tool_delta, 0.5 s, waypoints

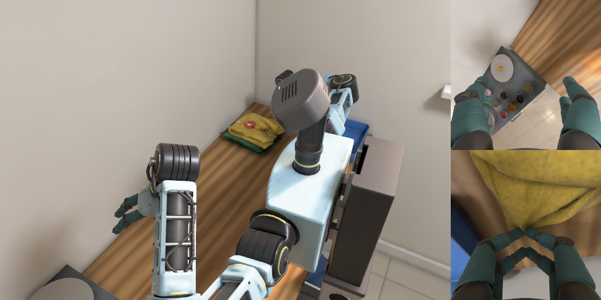R 248 937 1362, 10 99 9, -68 0 74, 0, tips 18 -9 128, 19 6 128, -19 5 127, -19 -5 127. L -185 586 478, -39 91 16, 92 37 16, 112, tips 19 66 131, 19 -66 131, -19 -66 131, -19 67 131. Base. Camera 987, -3 63 77, 100 4 0

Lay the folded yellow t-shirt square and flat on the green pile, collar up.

R504502466497476491500t500525484i500465472m500466472r500534472 L500500500500500500500t500500500i500500500m500501500r500500500 B500500500
